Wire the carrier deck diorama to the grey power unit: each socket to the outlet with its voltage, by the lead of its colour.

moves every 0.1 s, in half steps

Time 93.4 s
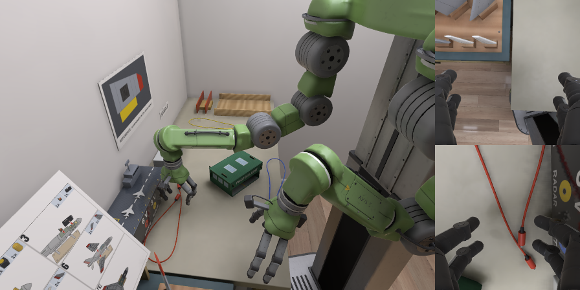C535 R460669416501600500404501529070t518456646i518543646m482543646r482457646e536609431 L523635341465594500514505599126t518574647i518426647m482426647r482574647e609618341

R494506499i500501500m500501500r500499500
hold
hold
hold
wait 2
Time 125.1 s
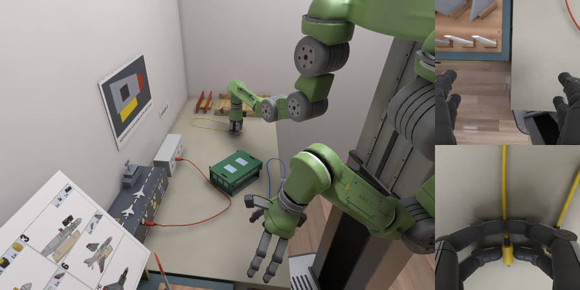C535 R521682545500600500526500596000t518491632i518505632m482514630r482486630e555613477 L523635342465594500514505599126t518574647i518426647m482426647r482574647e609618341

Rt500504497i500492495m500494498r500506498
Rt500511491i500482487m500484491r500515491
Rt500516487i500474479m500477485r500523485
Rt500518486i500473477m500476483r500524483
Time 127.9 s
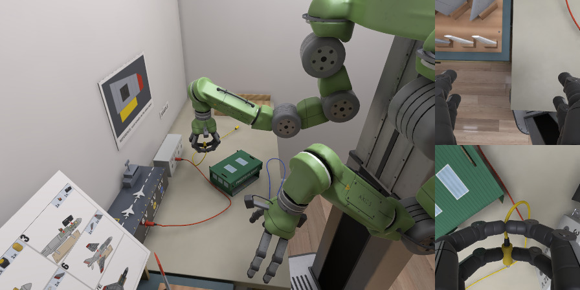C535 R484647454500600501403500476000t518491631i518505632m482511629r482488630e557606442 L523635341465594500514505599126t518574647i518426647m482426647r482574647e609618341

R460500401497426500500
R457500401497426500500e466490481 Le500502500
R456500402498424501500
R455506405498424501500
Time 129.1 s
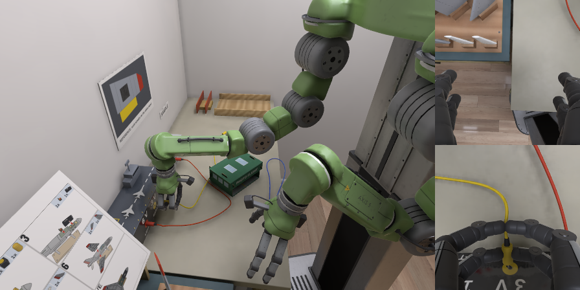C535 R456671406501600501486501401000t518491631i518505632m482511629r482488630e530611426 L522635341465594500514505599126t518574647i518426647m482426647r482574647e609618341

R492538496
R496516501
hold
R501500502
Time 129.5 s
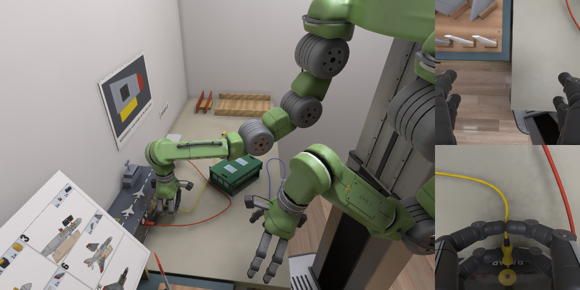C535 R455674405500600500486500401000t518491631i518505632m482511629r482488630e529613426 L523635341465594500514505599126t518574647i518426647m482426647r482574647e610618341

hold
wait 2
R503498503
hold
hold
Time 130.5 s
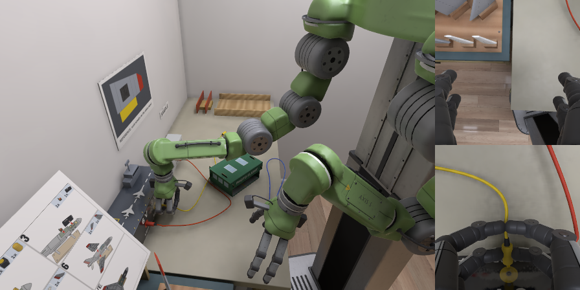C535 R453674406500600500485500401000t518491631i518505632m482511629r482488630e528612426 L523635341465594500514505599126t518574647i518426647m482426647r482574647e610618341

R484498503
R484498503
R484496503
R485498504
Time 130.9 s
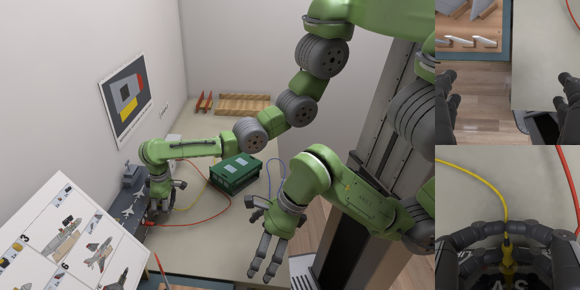C535 R450674406500600500485500401000t518491631i518505632m482511629r482488630e525610426 L523635341465594500514505599126t518574647i518426647m482426647r482574647e610618341

R484496503
R481496502
R477496503
R475494505
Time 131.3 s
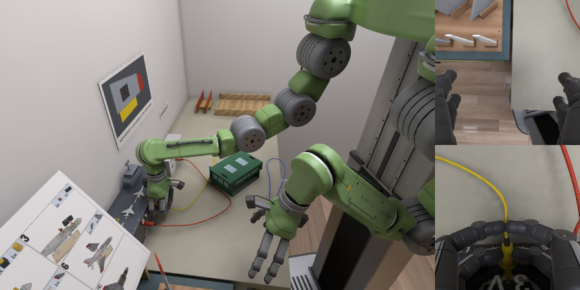C535 R448674407501600500486500401000t519491631i518505632m482511629r482488629e522609425 L523635341465594500514505599126t518574647i518426647m482426647r482574647e609618341

R480496504
R480496504m500477484
hold
R490498503
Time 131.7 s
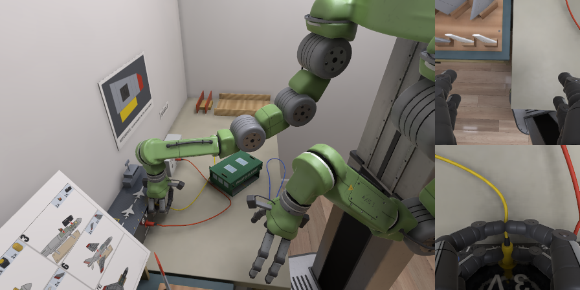C535 R448674407500600500486500401000t519491631i518505632m482511629r482488629e521608425 L524635341465594500514505599126t518574647i518426647m482426647r482574647e610618341

R498498501
R503500500
R503500500
R503500500
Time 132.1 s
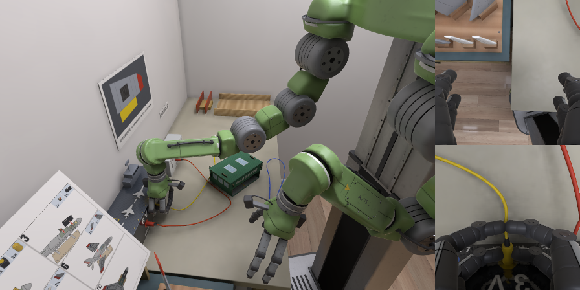C535 R448674407500600500485500401000t519491631i518505632m482511629r482488629e523609425 L522635341465594500514505599126t518574647i518426647m482426647r482574647e609618341

R503500500
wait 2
Rt500515488i500476481m500479486r500521486
R501500502t500506493i500490490m500490493r500511493
Rt500494499i500508498m500503500r500498500
Rt500489500i500515499m500508501r500492501
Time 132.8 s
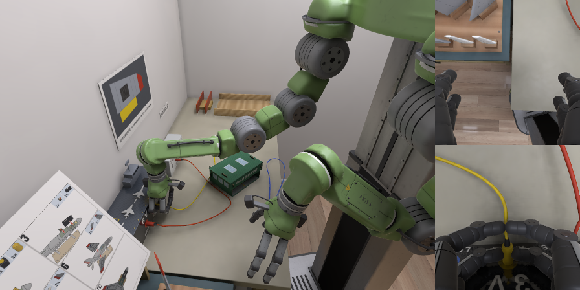C535 R448674407500600500485500401000t519490630i518505630m482512629r482488629e523609425 L523635341465594500514505599126t518574647i518426647m482426647r482574647e610618341

Rt500488501i500517501m500509502r500491502
Rt500493501i500511502m500508502r500492502
Rt500499500i500504501m500503501r500497501
Rr500501500
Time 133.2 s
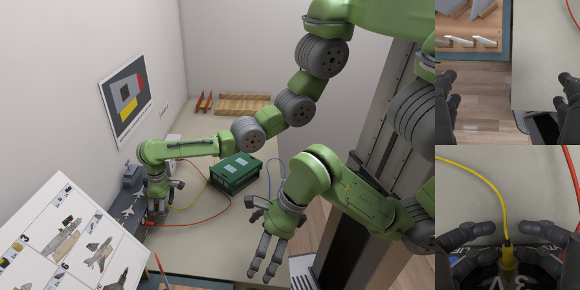C535 R448675407500600500485500401025t519480631i518520631m482521631r482479631e523609425 L522635341465594500514505599126t518574647i518426647m482426647r482574647e610618341

Rt500499500i500501500m500501500r500500499
R503496500t500493501i500506500m500506500r500494500
R503492500t500493500i500507500r500493500
R503486500
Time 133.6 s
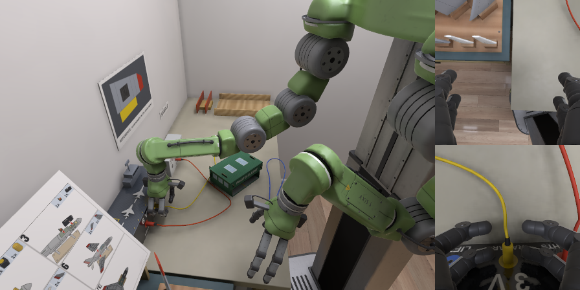C535 R448673407500600500485500401036t519474631i518526631m482525631r482475631e523609425 L523635341465594500514505599126t518574647i518426647m482426647r482574647e610618341

R503480500
R506474501
R507468499
R514468501
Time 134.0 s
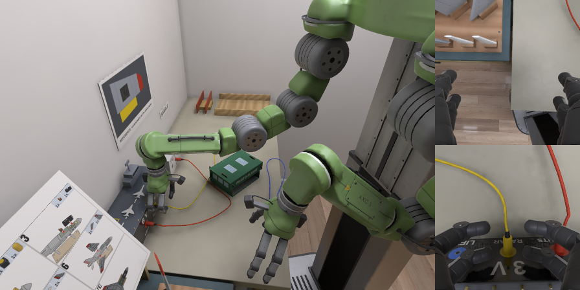C535 R449668407500600500485500401038t519473631i518527631m482526631r482473631e524608426 L523635341465594500514505599126t518574647i518426647m482426647r482574647e610618341

R519470508503500500500
R532456520506502508500
R544444534511506517500
R550448552520514528500
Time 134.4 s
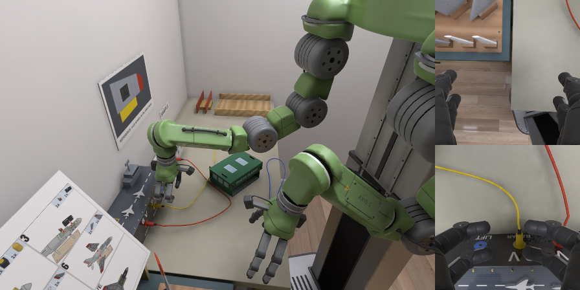C535 R456658412490599506482504402038t519473631i518527631m482526631r482473631e533610427 L522635341465594500514505599126t518574647i518426647m482426647r482574647e610618341

R549460563529520536500e592546515 Le498498501
R546472571533526540500
R541482575531532541500
R536490579529536541500
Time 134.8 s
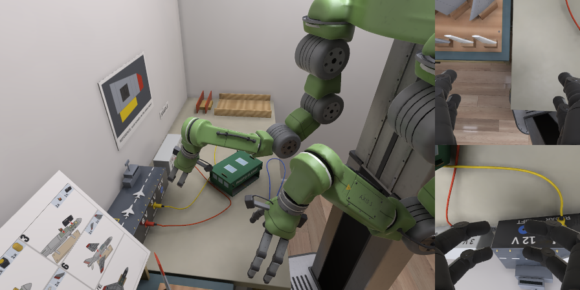C535 R465652428466589532459516410038t519473631i518527631m482526631r482473631e553620431 L523635341465594500514505599126t518574647i518426647m482426647r482574647e610617341

R533496581529538541500
R533500587527538540500
R531502591525540537500
R533502597514542527500
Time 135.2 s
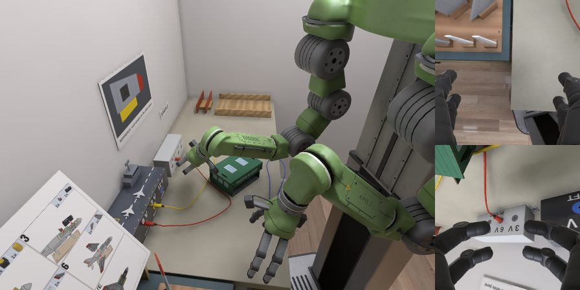C535 R471652448457570557431515430038t519473631i518527631m482526631r482473631e567625436 L523635341465594500514505599126t518574647i518426647m482426647r482574647e609617341

R537500602502544519500
R537500605496546514500
R535500606495546512500
R535500606495546512500
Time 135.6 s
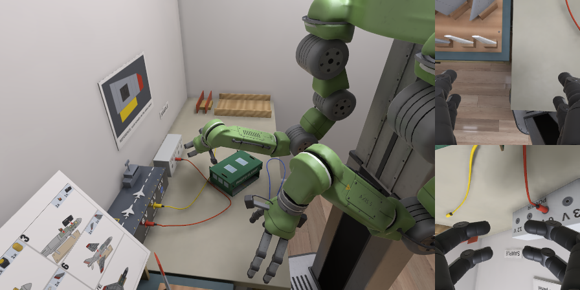C535 R479652471471568567410505456038t519473631i518527631m482526631r482473631e571626438 L523635341465594500514505599126t518574647i518426647m482426647r482574647e610617341

R537500605497546513500
R537504605497546513500
R534508604493546514500
R531510598480544511500
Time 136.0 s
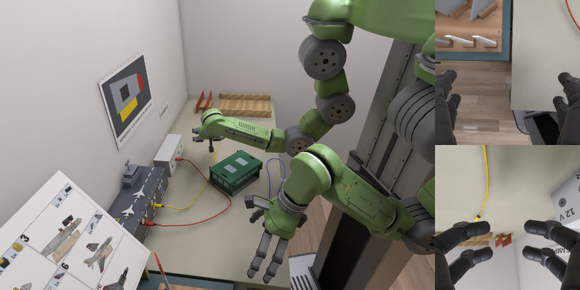C535 R487653493488570570401494489038t519473631i518527631m482526631r482473631e569626439 L523635341465594500514505599126t518574647i518426647m482426647r482574647e610617341

R531514591465542508500
R529518585457540507500
R525520581452538508500
R525524578451536509500
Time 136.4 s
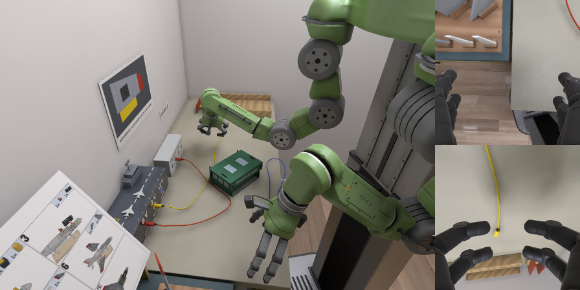C535 R492658511501589545403490522038t519473631i518527631m482526631r482473631e559622446 L523635341465594500514505599126t518574647i518426647m482426647r482574647e610617341

R525528578451532509500
R527534577449528508500
R527538577451522507500
R527544574461516506500
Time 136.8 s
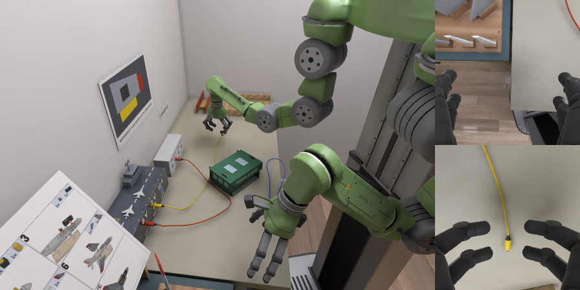C535 R498667527502600509409498542038t519473631i518527631m482526631r482473631e549615463 L523635342465594500514505599126t518574647i518426647m482426647r482574647e610617341

R526548567474508506500
R520538546488504505500
R513524525
R506510508
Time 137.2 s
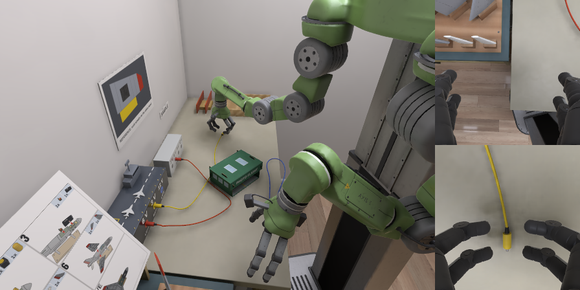C535 R501674536500600500411500545038t519473631i518527631m482526631r482473631e547613474 L523635342465594500514505599126t518574647i518426647m482426647r482574647e610617341

R503502500
hold
hold
hold
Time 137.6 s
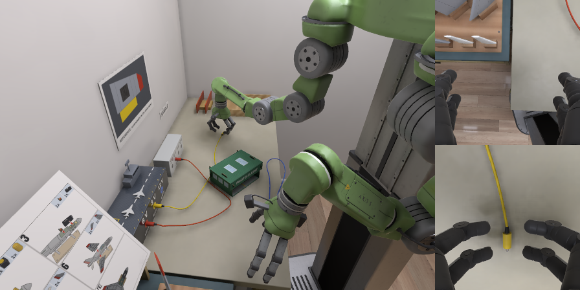C535 R501674536500600501411500545038t519473631i518527631m482526631r482473631e548613474 L523635342465594500514505599126t518574647i518426647m482426647r482574647e610617341

hold
R502498496
hold
hold
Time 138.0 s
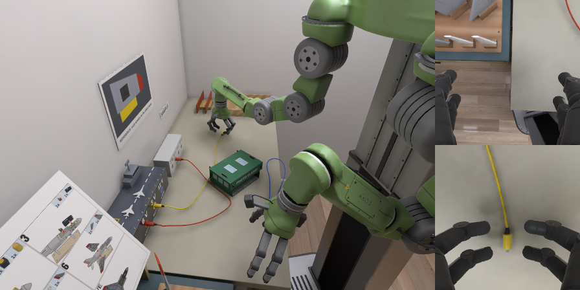C535 R501674536500600501411500545038t519473631i518527631m482526631r482473631e548613474 L523635342465594500514505599126t518574647i518426647m482426647r482574647e610617341

hold
R502506499t500505500i500497500m500497500r500503500e498488501 Le504490499
R502514499500502500500t500507500i500494500m500494500r500505500e498490501
R502522499r500505500e498500501
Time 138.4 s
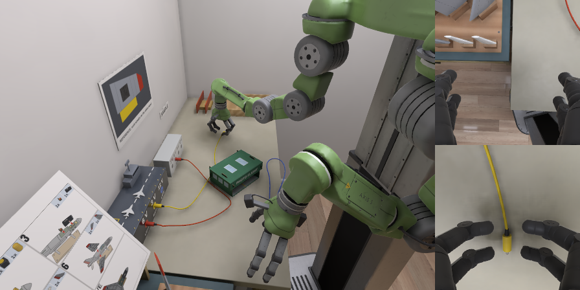C535 R501677536500600500411500546030t519478631i518524631m482523631r482476631e547612474 L523635342465594500514505599126t518574647i518426647m482426647r482574647e610616341

R503528497500502500500i500494500m500494500r500505500e500512500 Le500500500
R502522499500502500500i500494500m500494500r500505500
R502518499t500501500i500494500m500494500r500505500
R502508499t500502500i500494500m500494500r500505500
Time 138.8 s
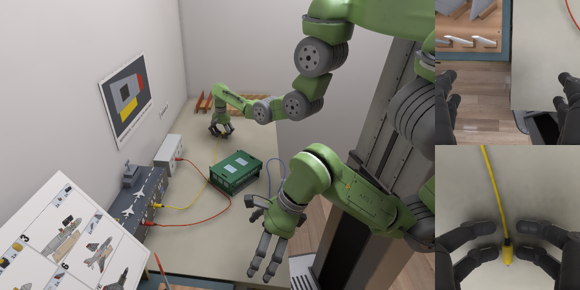C535 R501682536500600500412500547021t519480631i518517631m482516631r482482631e547613474 L523635342465594500514505599126t518574647i518426647m482426647r482574647e610616341

Rt500503500i500494500m500494500r500505500
Rt500504500i500494500m500494500r500505500
Rt500504500i500494500m500494500r500505500
Rt500504500i500494500m500499500r500501500
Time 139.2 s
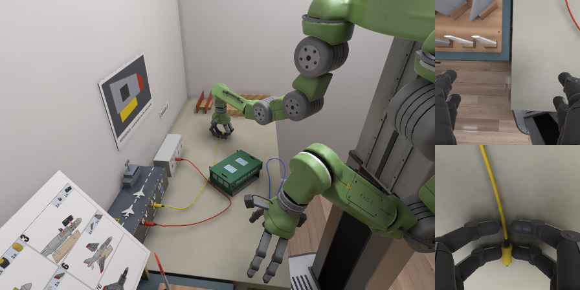C535 R501682536500600500412500547009t519485631i518510631m482511632r482486632e547613474 L523635342465594500514505599126t518574647i518426647m482426647r482574647e610616341

Rt500504500i500494499m500500499r500500499
Rt500505500i500495500
Rt500505500i500497500
Rt500505500i500496500
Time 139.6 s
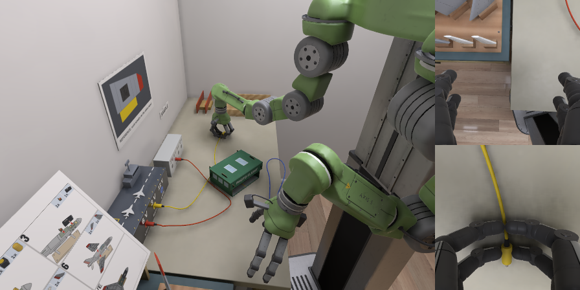C535 R501682536500600500412500547000t519490631i518505631m482512631r482485631e547613474 L523635342465594500514505599126t518574647i518426647m482426647r482574647e610616341

Rt500505499i500495499
Rt500505499
Rt500504497i500494496m500494497r500505498
Rt500510492i500484488m500484491r500515492
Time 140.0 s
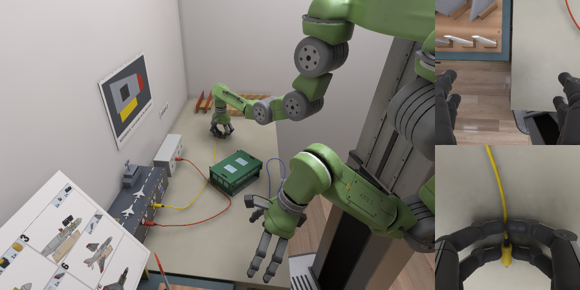C535 R501682536500600500412500547000t519491632i518505632m482511631r482486630e547613474 L523635342465594500514505599126t518574647i518426647m482426647r482574647e610616341

Rt500516487i500476480m500477484r500523485
Rt500518486i500474478m500476482r500525483
R502486499m500476482
R500470497i500474478
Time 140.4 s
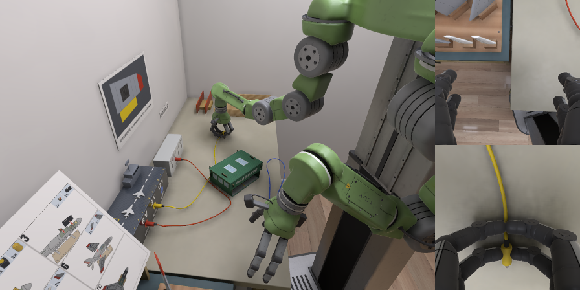C535 R501680536500600500412500547000t519492631i518505631m482510630r482487630e547613474 L523635342465594500514505599126t518574647i518426647m482426647r482574647e610616341

R501444494509498498500
R499420493519492495500
R499412486532486492500
R498414481544478487500
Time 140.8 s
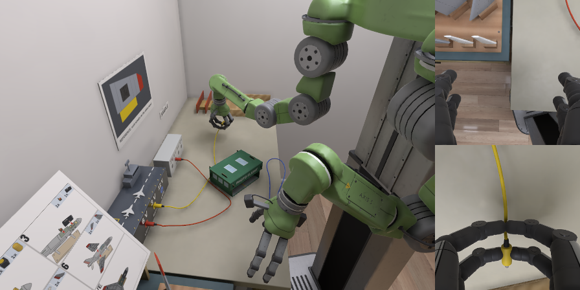C535 R501664535504598518408496540000t519492631i518505631m482510630r482487630e549613468 L523635342465594500514505599126t518574647i518426647m482426647r482574647e610616341

R494420474547470482500
R490426469546466480500
R487436462545462479500
R485442453545460476500
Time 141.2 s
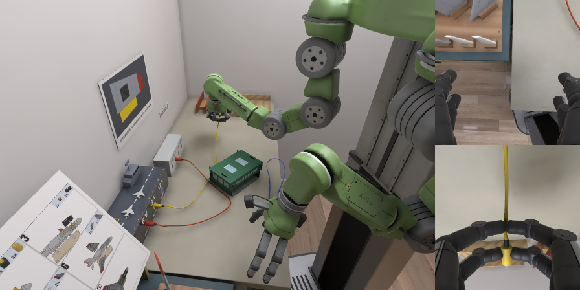C535 R499649528507585552401500513000t519492631i518505631m482510630r482487630e553617454 L523635342465594500514505599126t518574647i518426647m482426647r482574647e610616341

R479450442544460474500
R473458432542460476500
R465468420532456476500
R461478408517452476500
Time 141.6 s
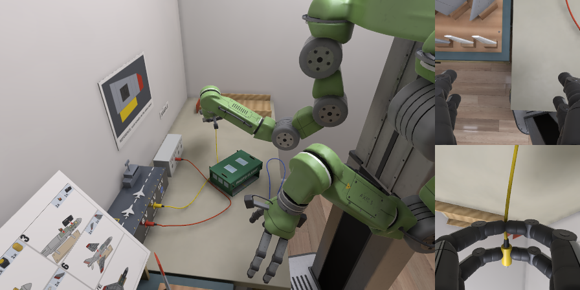C535 R493641516502569573402516488000t519492631i518505631m482510630r482487630e560621444 L523635341465594500514505599126t518574647i518426647m482426647r482574647e610616341

R459488402507450476500
R456494399502450477500
R454500400499450477500
R454504403495450478500
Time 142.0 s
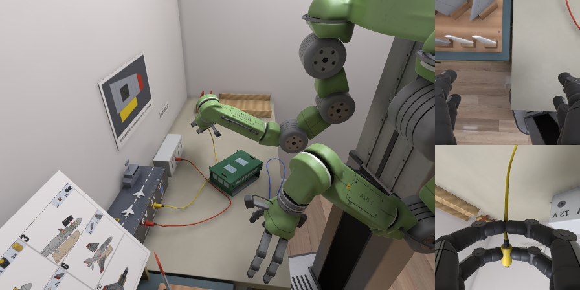C535 R482639492485568572420534451000t519492631i518505631m482510630r482487630e564621440 L523635341465594500514505599126t518574647i518426647m482426647r482574647e610616341

R458510411481452477500
R460516419468456474500
R463524430463458471500
R464534437459458469500
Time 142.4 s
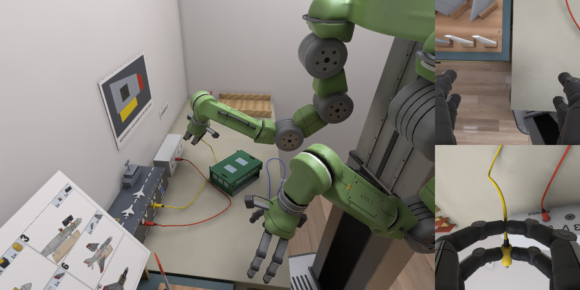C535 R474643476479582553444534425000t519492631i518505631m482510630r482487630e559618439 L523635341465594500514505599126t518574647i518426647m482426647r482574647e610616341

R467546447459460469500
R469554453457460470500
R472564463456466471500
R474574472457472473500
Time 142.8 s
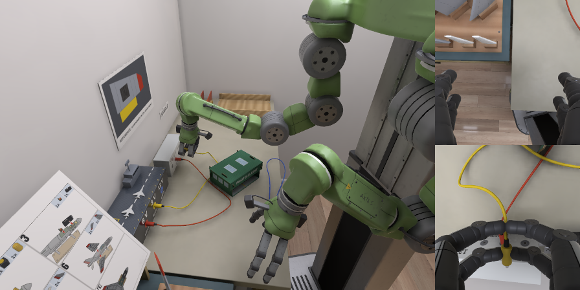C535 R467657464492598517477514404000t519492631i518505631m482510630r482487630e548614442 L523635341465594500514505599126t518574647i518426647m482426647r482574647e610616341

R478582482465480479500
R483582488474488488500
R489564493485494494500
R495542497
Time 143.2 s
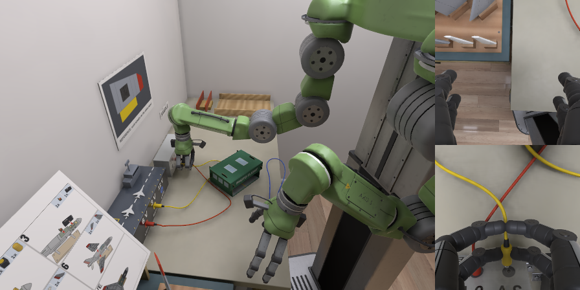C535 R463673461501600500486500401000t519492631i518505631m482510630r482487630e539614446 L522635342465594500514505599126t518574647i518426647m482426647r482574647e610616341

R500520500
hold
hold
hold
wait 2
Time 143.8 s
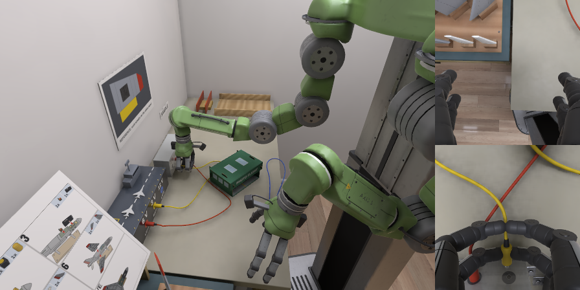C535 R463674461500600500486500401000t519492631i518505631m482510630r482487630e539615446 L523635341465594500514505599126t518574647i518426647m482426647r482574647e610616341

R487498500
R474496500500498500500
R474496500
R483498501
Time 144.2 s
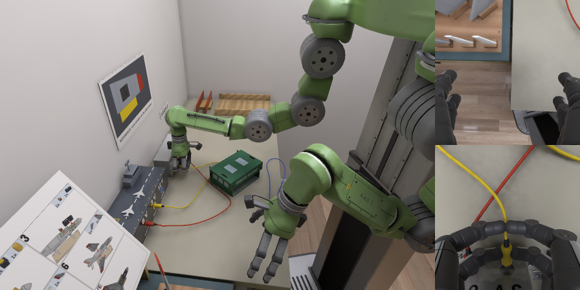C535 R459674462500600500487500401000t519492631i518505631m482510630r482487630e534613446 L523635341465594500514505599126t518574647i518426647m482426647r482574647e610616341

R486496501
R484496503
R481496502
R478494502
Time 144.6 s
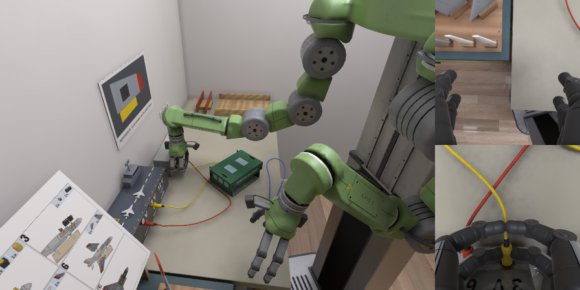C535 R457674462500600500487500401000t519492631i518505631m482510630r482487630e531612447 L523635341465594500514505599126t518574647i518426647m482426647r482574647e610616341

R478496502
R478496502
hold
hold
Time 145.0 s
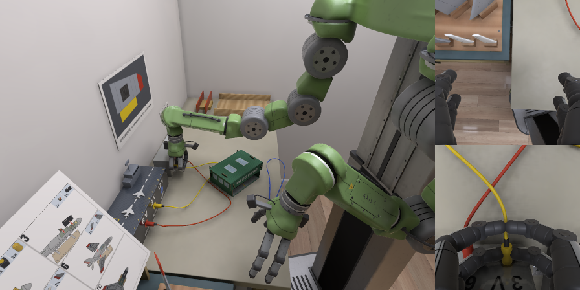C535 R456674462501600500487501401000t519492631i518505631m482510630r482487630e530611447 L524635341465594500514505599126t518574647i518426647m482426647r482574647e610616341

R490498500
R500498500
R504500499
R504500499
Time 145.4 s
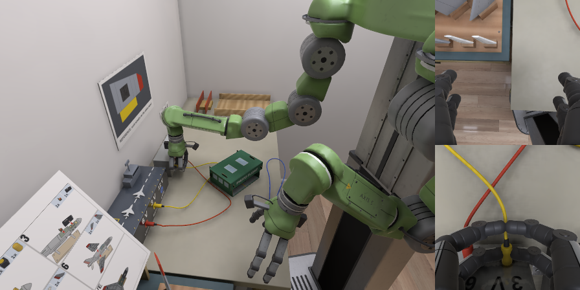C535 R456674462500600500487500401000t519492631i518505631m482510630r482487630e532612447 L522635342465594500514505599126t518574647i518426647m482426647r482574647e610616341

R504500499
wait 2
R502500499t500515488i500477481m500478484r500522485
Rt500506494i500490491m500489493r500512493
R502500499t500494498i500507498m500503499r500499499
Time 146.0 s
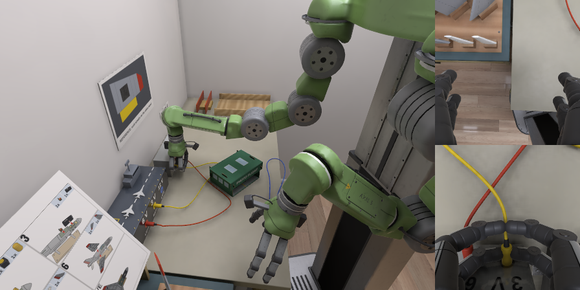C535 R456674462500600500487500401000t519491631i518505631m482510630r482487630e532612447 L523635341465594500514505599126t518574647i518426647m482426647r482574647e610616341

R500500497t500490500i500514500m500508501r500494501
Rt500489501i500515501m500509501r500494501
R500496497i500510501m500508501r500494501
R502490499t500498500m500503500r500497500
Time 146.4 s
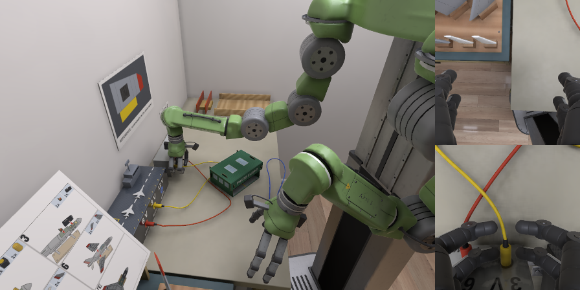C535 R456674462500600500487500401022t519481631i518518631m482518631r482481630e532612447 L522635342465594500514505599126t518574647i518426647m482426647r482574647e610616341

R502486499t500501500i500501500r500499500
Rm500499500r500501500
Ri500499500
hold
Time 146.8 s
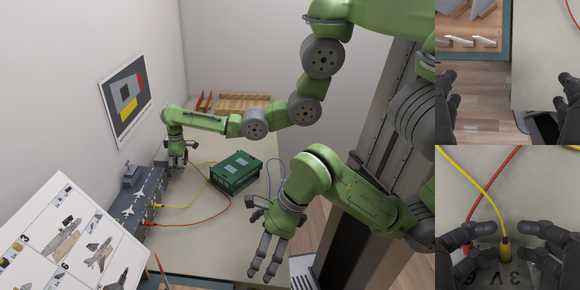C535 R456673461500600500487500401021t519481631i518518630m482519630r482481630e532611447 L523635341465594500514505599126t518574647i518426647m482426647r482574647e610616341

hold
R503496500t500494500i500506500m500506500r500494500
R503492500t500491500i500509500m500508500r500492500
R504484499t500493500
R504478499
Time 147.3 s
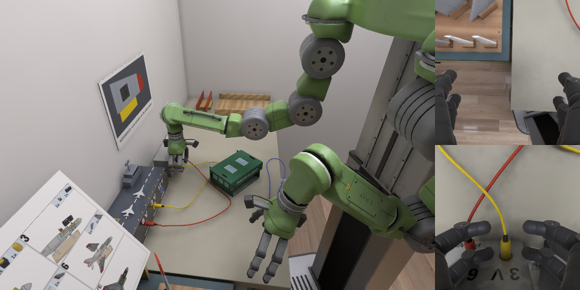C535 R456671461500600500487500401037t519474631i518526631m482526631r482474631e532611447 L523635342465594500514505599126t518574647i518426647m482426647r482574647e610616341

R504472499m500502500
R507470499
R509470498
R510468497
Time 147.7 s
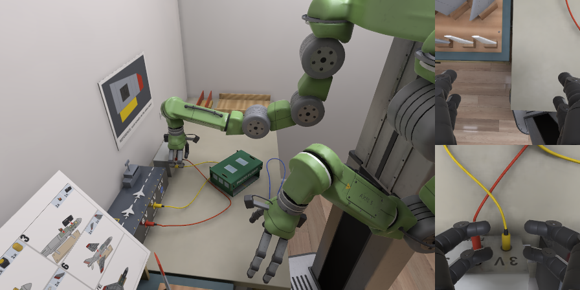C535 R458664461500600500487500401038t519473631i518527631m482527631r482473631e533609446 L523635341465594500514505599126t518574647i518426647m482426647r482574647e610616341

R518450493505496506500
R530436489512492511500
R544432482522484521500
R553436477533478527500
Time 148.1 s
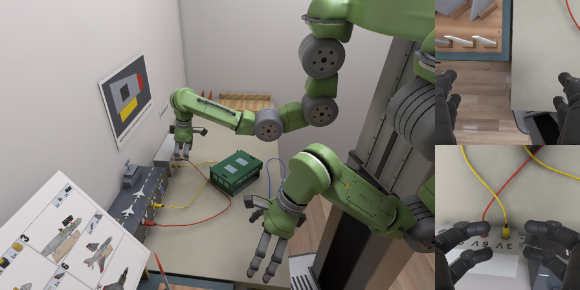C535 R463653459490599509493508401038t519473631i518527631m482527631r482473631e543611443 L522635342465594500514505599126t518574647i518426647m482426647r482574647e610616341

R563442469537476529500
R567450465538476528500
R569460464540476527500
R569466461542478525500
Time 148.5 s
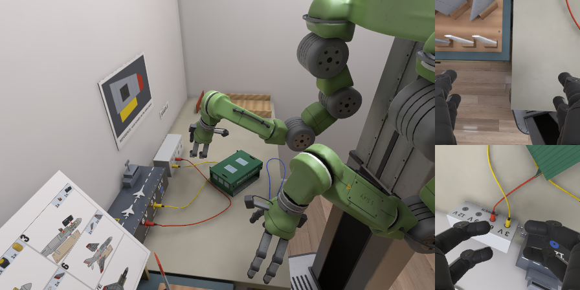C535 R478641452463586535506540408038t519473631i518527631m482527631r482473631e567618438 L523635341465594500514505599126t518574647i518426647m482426647r482574647e610616341

R571470460534484519500
R565474462520490512500
R550482472509494505500
R530490483504498502500
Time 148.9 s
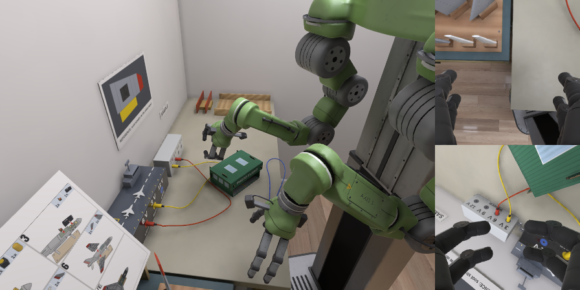C535 R489635445453577543509552415038t519473631i518527631m482527631r482473631e584619442 L523635341465594500514505599126t518574647i518426647m482426647r482574647e610616341

R512496493
R503500497
hold
hold
hold
